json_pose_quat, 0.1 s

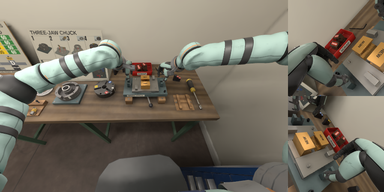R 531 -142 133, -1 11 -99, 93 36 3, 21, tips 13 16 105, 12 63 106, 5 37 62. L 560 23 134, -2 -12 -99, -97 25 -1, 22, tips 12 -16 104, 12 -63 105, 6 -37 62. Base. Camera 157 -8 489, 59 -7 -80, -9 -100 2
{"right": {"position": [0.531, -0.142, 0.133], "rotation": [0.037, -0.562, -0.825, -0.044], "gripper": 0.021, "thumb": [0.013, 0.016, 0.105], "index": [0.012, 0.063, 0.106], "middle": [0.005, 0.037, 0.062]}, "left": {"position": [0.560, 0.023, 0.134], "rotation": [0.047, 0.609, -0.790, 0.041], "gripper": 0.022, "thumb": [0.012, -0.016, 0.104], "index": [0.012, -0.063, 0.105], "middle": [0.006, -0.037, 0.062]}, "base": [0.000, 0.000, 0.000]}

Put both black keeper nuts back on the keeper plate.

{"right": {"position": [0.514, -0.150, 0.134], "rotation": [0.022, -0.504, -0.863, -0.027], "thumb": [0.013, 0.015, 0.105], "index": [0.012, 0.062, 0.105]}, "left": {"position": [0.580, 0.033, 0.135], "rotation": [0.027, 0.582, -0.812, 0.023], "gripper": 0.021, "thumb": [0.012, -0.015, 0.104]}}
